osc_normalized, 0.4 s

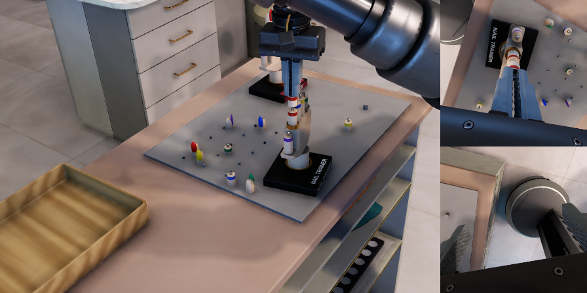R 400 -220 260, 0 0 -100, -68 -73 0, 110. L 376 320 238, 0 0 -100, 83 56 0, 5. Camera -331 851 708, 74 -38 -56, -51 -86 -8

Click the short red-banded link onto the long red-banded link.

[0.000, 0.000, 0.000, 0.000, 0.000, 0.000, -1.00, -0.003, 0.005, -0.058, 0.000, 0.000, 0.000, 1.00]
